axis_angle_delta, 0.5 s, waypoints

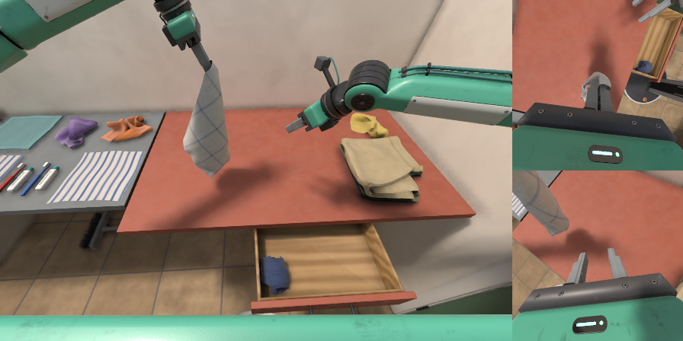R 610 -111 1103, 46 48 -75, 71 -70 -1, 37. L 662 116 1233, 7 -34 -94, -98 -19 0, 2. Base. Head 0 48. Camera 135 -1 1444, 67 0 -75, 0 -100 0

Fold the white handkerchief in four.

right position: -0.5 -0.5 -3.0; rotation: 0.46 -0.27 0.85 16.2
left position: 0.0 0.2 1.2; rotation: 0.96 0.20 -0.17 6.5; gripper: 0.0
base: 0.0 0.0 0.0
head: -0.1 0.0
